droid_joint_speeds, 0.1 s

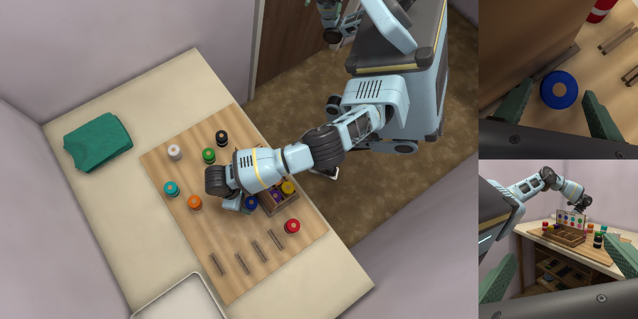R joints 67 7 -1 133 -78 85 -32, 371 -61 243, -12 99 2, 95 11 28, 110. L joints -2 128 -11 62 -45 95 158, 362 672 75, -50 -7 -86, -14 99 0, 64. Torso joints 278. Base. Camera 336 867 1051, 11 -31 -94, -93 -38 1

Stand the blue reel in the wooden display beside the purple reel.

[0.00, 0.00, 0.00, 0.00, 0.00, 0.00, 0.00, 0.00, 0.00, 0.00, 0.00, 0.00, 0.00, 0.00, 0.00, 0.78, 0.000, 0.000, 0.000, 0.00]
